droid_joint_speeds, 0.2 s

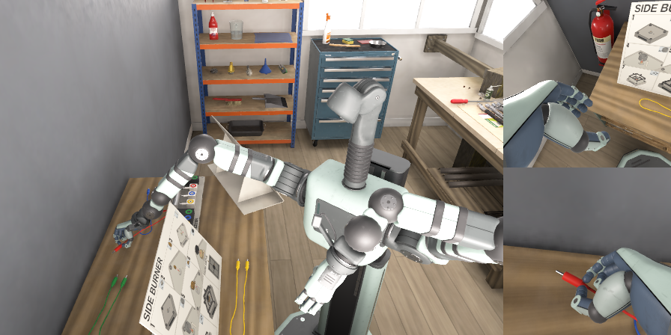R joints 131 43 -23 85 7 11 39, 495 -633 892, 45 7 -89, 15 -99 0, 2, tips 14 27 90, 16 47 91, 5 37 59, -9 34 53. L joints 148 39 74 116 66 -29 15, 410 81 1169, -23 -44 -87, -94 -12 31, 44, tips 12 -11 104, 17 -67 105, 3 -68 105, -11 -68 102. Torso joints 721. Base. Camera 881 337 1839, -63 -55 -55, -66 75 -1

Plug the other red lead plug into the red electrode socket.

[0.48, -0.14, -0.24, 0.15, 0.07, -0.23, -0.06, 1.00, 0.000, -0.004, 0.007, 0.001, 0.002, 0.005, 0.000, 0.000, -0.009, 0.000, 0.000, -0.007, -0.01, -0.01, 0.00, -0.01, 0.00, 0.00, 0.00, 0.45, 0.000, 0.000, 0.000, 0.000, 0.000, 0.000, 0.000, 0.000, 0.000, 0.000, 0.000, 0.000, 0.000, 0.000, 0.000, 0.00]
